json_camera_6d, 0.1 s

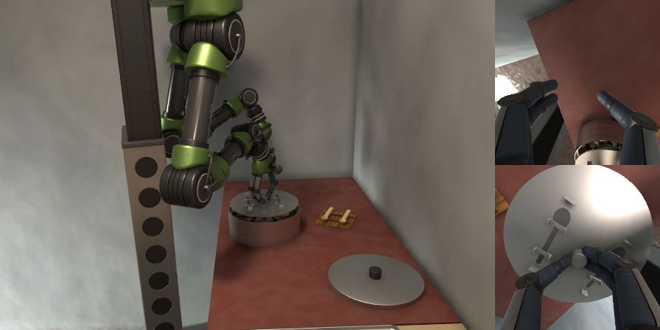R 55 106 1401, 3 95 31, -74 23 -63, 14, tips 0 -16 145, 12 15 146, -12 15 146. L 35 -31 1691, -13 92 37, 93 24 -27, 58, tips 0 38 145, 12 -37 147, -12 -37 147. Base. Camera 1448, -3 -95 -30
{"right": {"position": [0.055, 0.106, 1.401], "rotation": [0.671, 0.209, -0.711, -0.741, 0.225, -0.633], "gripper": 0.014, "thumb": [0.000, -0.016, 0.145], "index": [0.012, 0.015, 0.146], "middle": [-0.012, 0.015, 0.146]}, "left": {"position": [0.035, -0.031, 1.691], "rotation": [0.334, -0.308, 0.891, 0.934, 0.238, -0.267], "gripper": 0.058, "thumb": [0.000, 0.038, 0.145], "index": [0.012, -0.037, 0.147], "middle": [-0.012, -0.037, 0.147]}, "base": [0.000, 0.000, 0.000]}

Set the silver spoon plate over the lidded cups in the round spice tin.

{"right": {"position": [0.055, 0.122, 1.408], "rotation": [0.671, 0.207, -0.712, -0.741, 0.217, -0.636], "gripper": 0.000, "thumb": [0.000, -0.005, 0.140], "index": [0.012, 0.005, 0.142], "middle": [-0.012, 0.005, 0.142]}, "left": {"position": [0.035, -0.031, 1.691], "rotation": [0.334, -0.309, 0.891, 0.934, 0.239, -0.267], "gripper": 0.059, "thumb": [0.000, 0.039, 0.145], "index": [0.012, -0.037, 0.147], "middle": [-0.012, -0.037, 0.147]}, "base": [0.000, 0.000, 0.000]}
